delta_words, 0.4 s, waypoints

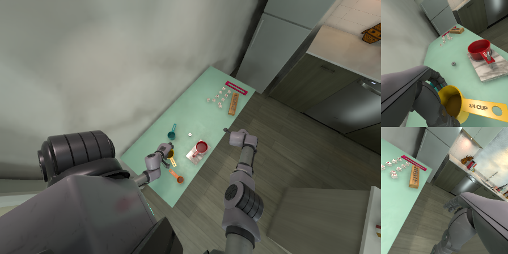R 316 823 282, 0 100 0, 81 0 59, 96, tips 15 -12 123, 26 105 124, 5 106 125, -16 106 122, -40 102 103. L -154 904 200, -1 100 0, -38 0 -92, 71, tips 16 2 124, 24 -84 125, 5 -85 125, -12 -43 56, -28 -40 51. Base. Camera 1030, 0 92 40, 100 0 0

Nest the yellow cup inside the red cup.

R right 0t500500500 L right 78 up 17 away 18 cw 17 close 15t502479500i499509500m500510499r500501501l500500500 B500500500
